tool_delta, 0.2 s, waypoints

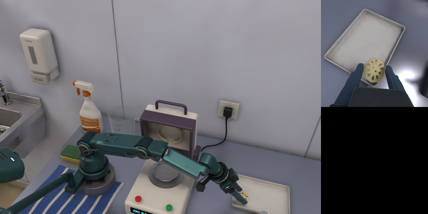R 282 865 661, 60 80 6, 10 0 -99, 44. Camera 1820, 0 59 81, 100 1 0

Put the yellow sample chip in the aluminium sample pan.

R451519438511494484499
